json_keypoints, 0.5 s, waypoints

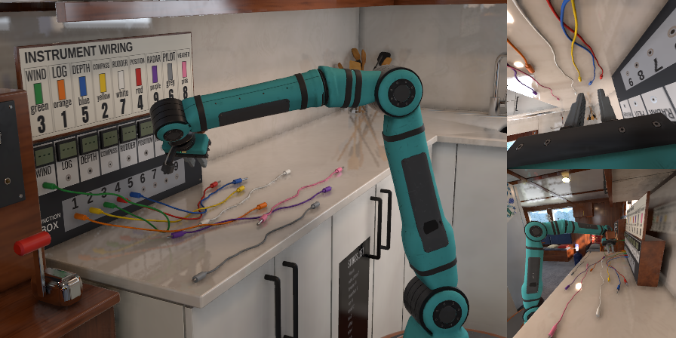R 675 228 133, 15 -75 -64, 98 19 0, 23. Camera -210 1647 541, 44 -86 -25, -89 -45 -2
{"arm": {"points": [656.7, 318.4, 209.7, 653.3, 224.0, 132.7, 695.8, 232.2, 132.9]}}

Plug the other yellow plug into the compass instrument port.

{"arm": {"points": [652.7, 150.9, 126.1, 632.6, 58.5, 49.1, 675.9, 59.1, 49.2]}}
